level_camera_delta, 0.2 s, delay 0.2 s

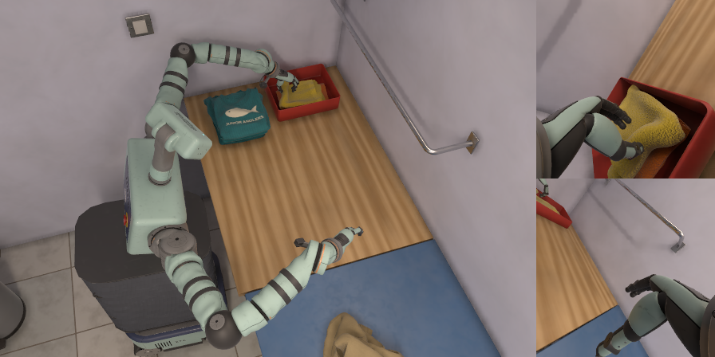R 219 1233 634, 23 95 21, 71 -31 64, 81, tips 12 -10 103, 18 89 104, 3 90 105. L 73 1378 1410, 6 99 12, -99 7 -10, 34, tips 13 -16 105, 18 -63 106, 4 -63 105. Base. Camera 2265, 0 82 57, 100 0 0

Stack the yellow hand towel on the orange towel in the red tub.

R500500500500500500500t500500500i500500500m500500500 L498473499500500500510t500505500i500495500m500495500 B500500500
